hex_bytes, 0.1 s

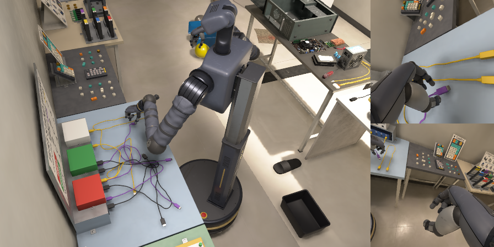R 128 1129 1697, -1 98 -20, -100 0 7, 16, tips 15 25 125, 15 69 126, 7 43 74, -10 40 66, -22 39 60. L -240 1379 1268, -13 97 -21, 85 0 -53, 14, tips 15 -26 125, 15 -67 125, 6 -44 74, -10 -40 66, -21 -39 60. Base. Camera 1423, 4 74 67, 100 -5 0

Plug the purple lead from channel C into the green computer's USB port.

800800800800800800D6A8008008008008008008008008008008008008008008008148008377FE7D27EEDA1800800800800800800800800800800800800800800800800800800
